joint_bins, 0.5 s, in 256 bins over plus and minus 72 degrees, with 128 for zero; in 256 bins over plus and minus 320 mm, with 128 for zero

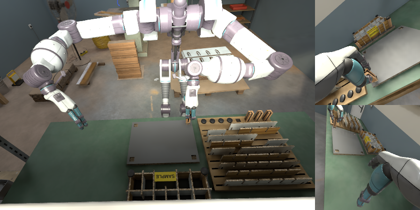R joints 93 86 -76 92 116 -60 -51, 624 -575 187, 0 -1 -100, 66 75 0, 119, tips 21 -14 152, 30 130 154, 6 130 155. L joints 87 39 -84 132 33 -94 87, 558 19 105, 0 0 -100, -100 1 0, 19, tips 21 -38 153, 30 -77 155, 6 -77 154. Torso joints 497. Base. Camera 1139 -123 772, -70 -4 -71, 1 100 -6

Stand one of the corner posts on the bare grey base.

128 128 128 128 128 128 128 255 128 128 128 128 128 128 128 128 128 127 128 127 128 125 127 130 10 128 128 128 128 128 128 128 128 128 128 128 128 128
